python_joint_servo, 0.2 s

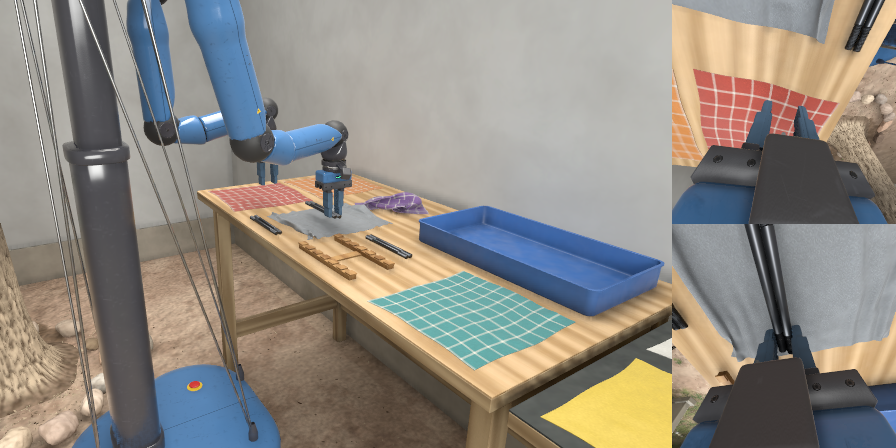R joints -22 11 82 0 -93 -68, 470 -57 50, 0 0 -100, 100 0 0, 23. L joints 1 -6 109 0 -103 -91, 398 223 92, 0 1 -100, -100 0 0, 33. Torso joints 781. Base. Camera -265 -1200 478, 52 79 -32, 84 -54 1
right.servo_j([-0.387, 0.186, 1.432, -0.003, -1.622, -1.181])
right.gripper.move(0.023)
left.servo_j([0.017, -0.102, 1.898, -0.007, -1.795, -1.590])
left.gripper.move(0.033)
torso.move(0.781)
base.move(0.000, 0.000, 0.000)

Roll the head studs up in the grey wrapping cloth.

right.servo_j([-0.381, 0.194, 1.391, 0.002, -1.587, -1.187])
right.gripper.move(0.000)
